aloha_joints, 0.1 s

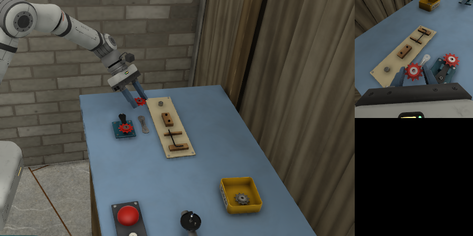R joints -46 28 100 -55 59 -65, 560 294 68, 58 -41 -70, -59 -81 -1, 46. Torso joints 358. Camera 529 -864 910, 12 78 -61, 99 -7 11
[-0.804, 0.488, 1.749, -0.961, 1.027, -1.128, 0.42, 0.358]

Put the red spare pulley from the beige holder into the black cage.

[-0.824, 0.447, 1.830, -0.925, 1.121, -1.004, 0.33, 0.358]
